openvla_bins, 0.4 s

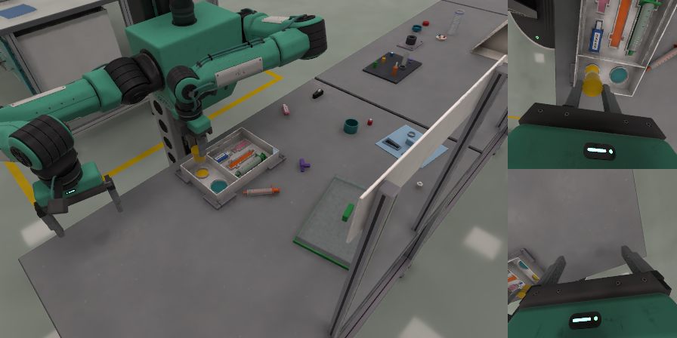R -343 102 705, 3 70 71, -86 38 -34, 110. L -161 -59 964, 3 70 71, 70 49 -51, 38. Base. Camera 749, -3 -70 -71

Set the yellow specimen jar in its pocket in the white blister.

128 128 128 128 128 128 255 128 130 130 128 127 129 82 128 128 128
